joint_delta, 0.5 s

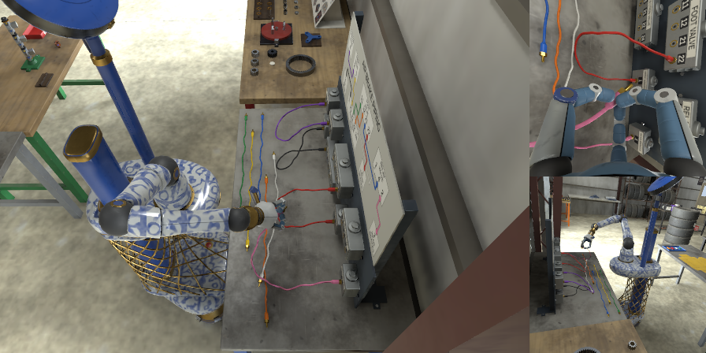R joints 100 58 86 122 -25 35 5, 479 -108 221, 51 51 -69, 86 -36 36, 7, tips 0 -13 133, 5 3 127, -11 10 134. Torso joints 572. Base. Camera 475 -745 1305, -4 59 -81, 100 3 -3

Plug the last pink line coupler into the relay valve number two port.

R432393398448528362642493t500506496i500500501m507492493 B500500500
